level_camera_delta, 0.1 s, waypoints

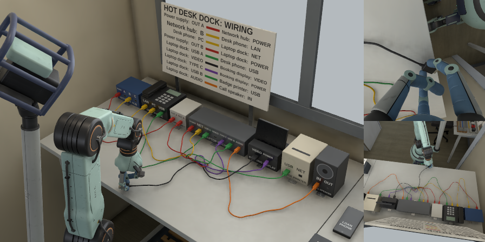R -267 1144 1235, -12 99 -1, -99 -12 -6, 25, tips 0 28 102, 15 6 148, -16 6 148. Base. Camera 1179, -4 58 81, 100 7 0

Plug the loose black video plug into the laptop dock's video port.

R511502506500512500485t500500501i475498488m524497489 B500499500
